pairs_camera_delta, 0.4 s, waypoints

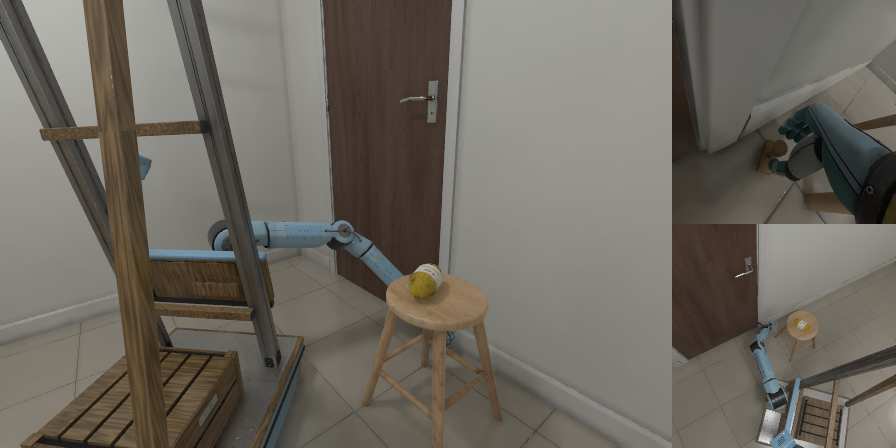R 442 475 1374, 17 91 37, 88 2 -47, 42, tips 15 18 125, 21 75 125, 4 75 125, -12 76 122, -28 77 109. Camera 960, -5 -95 -30

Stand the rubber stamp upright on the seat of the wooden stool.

position x=+0 y=+5 z=+2 rotation rx=+0.1 ry=+0.1 rz=-0.1 grip=-14 thumb thumb_x=+0 thumb_y=+8 thumb_z=+0 index index_x=+0 index_y=-8 index_z=+0 middle middle_x=+0 middle_y=-8 middle_z=+0 ring ring_x=+0 ring_y=-9 ring_z=+0 little little_x=+0 little_y=-8 little_z=+0
